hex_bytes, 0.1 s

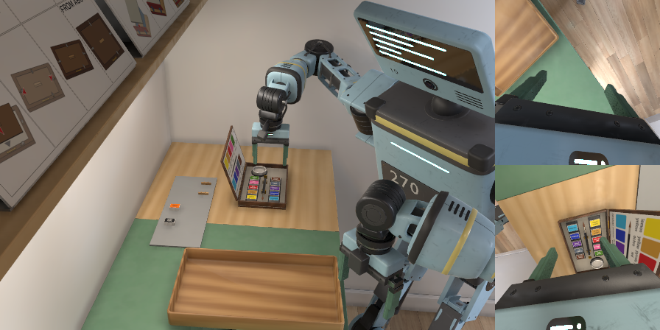R 76 783 1340, 1 100 2, -99 1 10, 81. L 234 705 701, 0 100 0, 56 0 -83, 110. Base. Camera 949, 0 51 86, 100 -1 0

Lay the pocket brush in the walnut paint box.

8068057F97F68017FE010800800800800800800000800800800
